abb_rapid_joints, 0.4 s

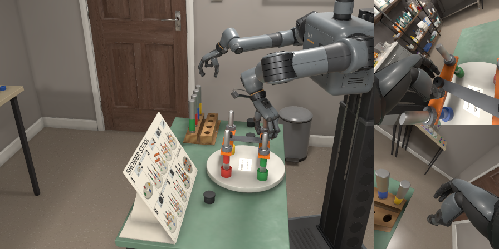R joints -31 63 17 123 37 -64 50, 430 -522 234, 0 -1 -100, 86 -51 0, 49, tips 17 14 124, 26 79 124, 6 80 125, -13 41 67. L joints 86 30 -97 120 103 -95 -135, 325 42 179, 1 0 -100, 49 -87 0, 41, tips 17 -18 123, 26 -76 124, 6 -76 125, -13 -41 63. Torso joints 718. Base. Camera 800 1314 916, -12 -88 -46, -99 15 -3
T_ROB_R: MoveAbsJ [-31.4,62.9,17.4,123.3,36.6,-64.3,50.3], vmax, fine, tool0;
T_ROB_R: g_MoveTo 49.2;
T_ROB_R: Set_thumb [16.8,13.9,123.6];
T_ROB_R: Set_index [26.5,79.1,124.4];
T_ROB_R: Set_middle [5.6,80.2,125.0];
T_ROB_R: Set_ring [-13.1,40.5,66.6];
T_ROB_L: MoveAbsJ [85.7,30.3,-96.7,120.3,103.2,-95.5,-135.4], vmax, fine, tool0;
T_ROB_L: g_MoveTo 41.0;
T_ROB_L: Set_thumb [16.6,-18.4,123.4];
T_ROB_L: Set_index [26.2,-75.6,124.4];
T_ROB_L: Set_middle [5.6,-76.2,124.7];
T_ROB_L: Set_ring [-13.3,-40.9,62.5];
Set_torso [718.1];
Set_base [0.0,0.0,0.0];

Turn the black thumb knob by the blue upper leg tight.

T_ROB_R: MoveAbsJ [-31.5,62.9,17.3,123.3,36.5,-64.3,50.4], vmax, fine, tool0;
T_ROB_R: g_MoveTo 48.8;
T_ROB_R: Set_thumb [16.8,13.8,123.6];
T_ROB_R: Set_index [26.7,79.6,124.8];
T_ROB_R: Set_middle [5.6,80.0,125.0];
T_ROB_R: Set_ring [-13.3,40.6,66.3];
T_ROB_L: MoveAbsJ [78.9,41.3,-90.4,117.8,113.7,-82.8,-108.1], vmax, fine, tool0;
T_ROB_L: Set_thumb [16.7,-17.3,123.4];
T_ROB_L: Set_index [26.5,-75.3,124.4];
T_ROB_L: Set_middle [5.6,-75.8,124.7];
T_ROB_L: Set_ring [-13.3,-39.9,66.6];
